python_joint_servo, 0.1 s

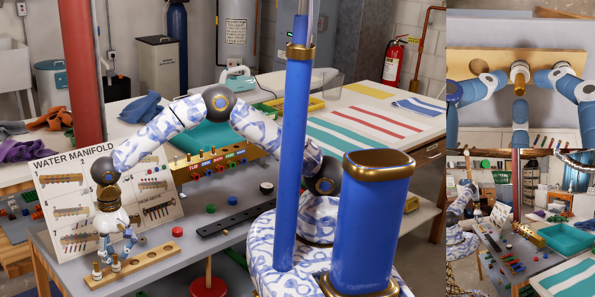R joints -65 52 29 77 -26 58 13, 138 553 66, 0 -1 -100, 8 100 -1, 30, tips 0 -23 146, 20 11 147, -20 11 146. Torso joints 581. Base. Camera -935 529 856, 88 -22 -41, -24 -97 2
arm.servo_j([-1.130, 0.904, 0.501, 1.352, -0.459, 1.007, 0.227])
arm.gripper.move(0.030)
arm.move_thumb(0.000, -0.023, 0.146)
arm.move_index(0.020, 0.011, 0.147)
arm.move_middle(-0.020, 0.011, 0.146)
torso.move(0.581)
base.move(0.000, 0.000, 0.000)

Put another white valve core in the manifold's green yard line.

arm.servo_j([-1.131, 0.913, 0.496, 1.360, -0.464, 0.988, 0.231])
arm.move_index(0.020, 0.012, 0.147)
